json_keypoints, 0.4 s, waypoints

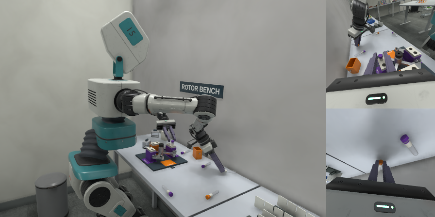R 512 -362 724, 42 -38 -82, 67 74 0, 15. L 392 -57 813, -23 -88 -41, -96 26 -3, 25. Base. Camera -306 -1068 1232, 52 84 -18, 85 -52 3
{"right": {"points": [462.0, -316.3, 822.4, 500.5, -375.1, 723.5, 524.2, -348.8, 723.5]}, "left": {"points": [419.3, 48.6, 862.6, 369.7, -51.3, 812.8, 413.5, -63.3, 814.1]}, "base": [0.0, 0.0, 0.000]}

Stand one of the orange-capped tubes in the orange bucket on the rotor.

{"right": {"points": [455.0, -272.8, 874.2, 474.3, -323.6, 766.0, 494.3, -299.4, 762.8]}, "left": {"points": [409.8, 86.8, 888.8, 371.9, -6.4, 819.6, 409.7, -24.1, 837.5]}, "base": [-0.1, 0.0, 0.000]}
